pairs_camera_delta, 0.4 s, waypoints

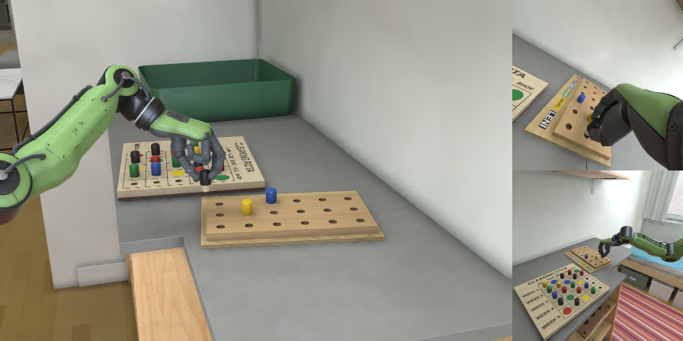R -99 5 1121, 24 91 34, 97 -21 -10, 15, tips 15 32 124, 23 62 125, 6 62 125, -10 42 56. Base. Camera 1299, -1 -94 -35

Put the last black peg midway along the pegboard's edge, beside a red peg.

position x=-39 y=-28 z=+80 rotation rx=-0.4 ry=-16.7 rz=-6.2 grip=-14 thumb thumb_x=+1 thumb_y=+10 thumb_z=-3 index index_x=-1 index_y=-5 index_z=-2 middle middle_x=+0 middle_y=-4 middle_z=-1 ring ring_x=+0 ring_y=+0 ring_z=+0 | base forward=+0 left=+0 turn_left=+0.0
